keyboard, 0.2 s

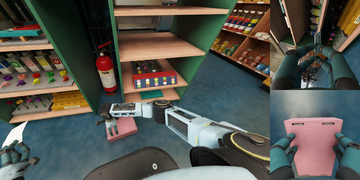R -160 664 278, 0 100 0, -34 0 94, 94, tips 19 -55 131, 19 56 131, -19 56 131, -19 -55 131. L -513 434 100, -57 -17 80, 7 96 26, 0, tips 19 5 131, 19 -6 130, -19 -5 130, -19 7 130. Base. Head -20 45. Camera 751, 0 71 71, 100 0 0

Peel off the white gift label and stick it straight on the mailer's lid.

R> f4 w1 x1
